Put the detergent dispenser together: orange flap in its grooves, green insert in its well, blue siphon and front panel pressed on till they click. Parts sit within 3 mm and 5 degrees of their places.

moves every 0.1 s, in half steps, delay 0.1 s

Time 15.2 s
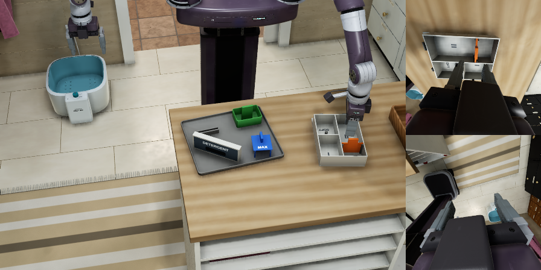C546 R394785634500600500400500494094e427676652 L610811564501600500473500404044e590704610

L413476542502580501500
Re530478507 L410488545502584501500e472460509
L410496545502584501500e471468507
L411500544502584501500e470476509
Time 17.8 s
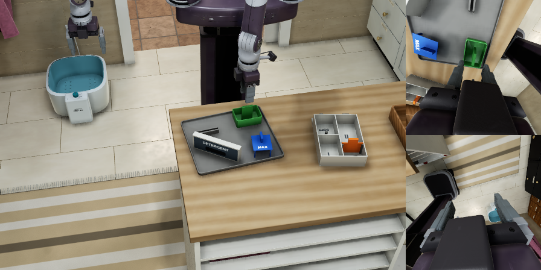C546 R394785634500600500400500494094e427676652 L532811600500600500475500597044e538690623

hold
hold
L497510503501502498483
L498520504501502498482
L500534504500502500500
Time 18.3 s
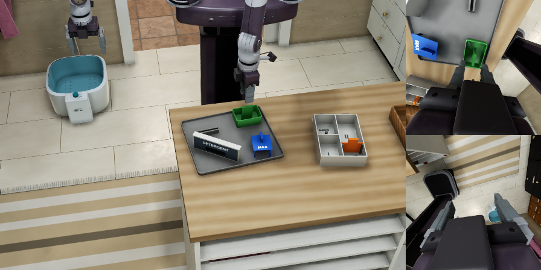C546 R394785634500600500400500494094e427676652 L531813601500600500476500597026e538692622

L502544505
L501548503
L499546502
L497546503500502500497
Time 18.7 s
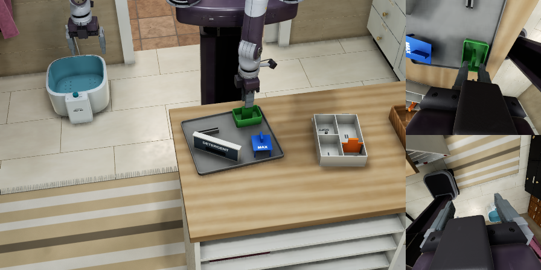C546 R394785634500600500400500494094e427676652 L532822601500600500476500597026e537700618

L497544503
L497540501498500499500
L497536501
L495528502
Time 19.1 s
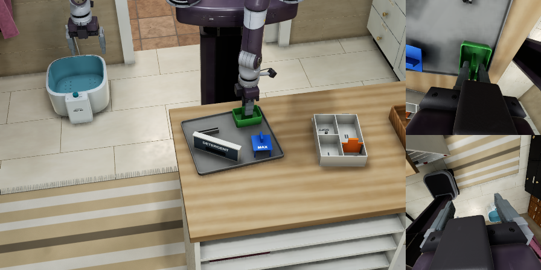C546 R394785634500600500400500494094e427676652 L533831601500600500477500597023e535708615

L495518502
L497510503
hold
hold
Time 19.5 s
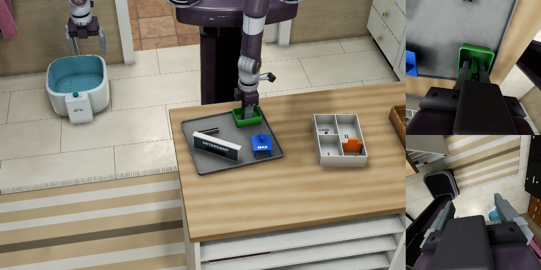C546 R394785634500600500400500494094e427676652 L532834601500600500477500597023e535710615

hold
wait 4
L497502503500500500478
hold
hold
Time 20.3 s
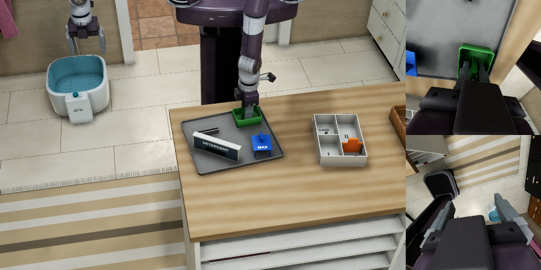C546 R394785634500600500400500494094e427676652 L532834602499600500477500597012e535710615

hold
hold
hold
L497498501
L497490501
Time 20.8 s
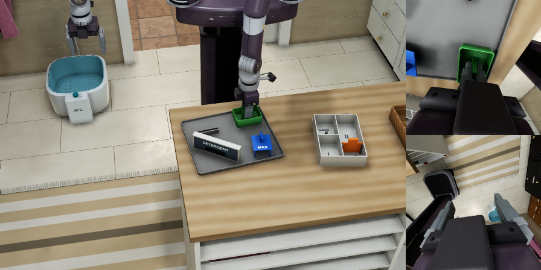C546 R394785634500600500400500494094e427676652 L533834602499600500477500597012e535709615

L496474500
L495452502
L501432498501498498500
L508422492501492498500
